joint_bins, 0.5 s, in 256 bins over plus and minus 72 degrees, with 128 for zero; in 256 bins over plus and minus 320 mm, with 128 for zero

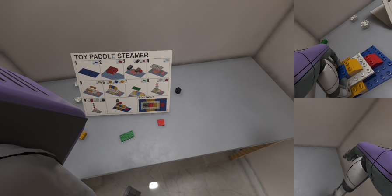R joints 131 44 -62 96 -101 107 -133, 494 -193 599, 0 0 -100, 100 0 0, 96, tips 15 -12 123, 21 106 124, 4 106 125, -13 107 122. L joints -48 25 41 105 39 -25 26, 77 556 33, 0 0 -100, -71 -71 0, 16, tips 17 -25 106, 17 -67 107, 6 -45 63, -10 -43 56. Torso joints 477. Base. Head 30 55. Camera 125 35 616, 50 29 -82, 50 -87 0

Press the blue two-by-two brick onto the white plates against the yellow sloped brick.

129 128 128 128 128 129 128 255 128 128 128 128 128 128 128 128 128 128 128 128 119 137 125 131 116 133 152 49 128 133 129 127 123 130 128 128 128 128 128 128 127 128 128 128 128 128
